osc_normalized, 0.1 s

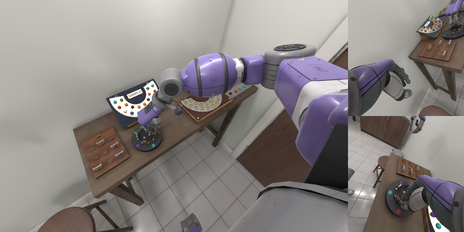R 435 -137 48, -4 -12 -99, 33 93 -13, 0, tips 15 40 125, 24 53 126, 6 55 125, -10 43 56. L 420 316 127, 0 0 -100, -90 44 0, 15, tips 15 -32 124, 23 -62 125, 6 -62 125, -10 -40 66. Base. Head -34 52. Camera 149 -42 507, 51 -34 -79, -56 -83 0

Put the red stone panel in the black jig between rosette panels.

[-0.001, 0.001, -0.009, 0.000, 0.000, 0.000, 0.99, 0.000, 0.000, 0.000, 0.000, 0.000, 0.000, 0.000, 0.000, 0.000, 0.000, 0.000, 0.000, 0.000, 0.000, 0.000, 0.000, 0.000, 0.000, 0.69, 0.000, 0.000, 0.000, 0.000, 0.000, 0.000, 0.000, 0.000, 0.000, 0.000, 0.000, 0.000, 0.000, 0.000, 0.000, 0.000, 0.000]
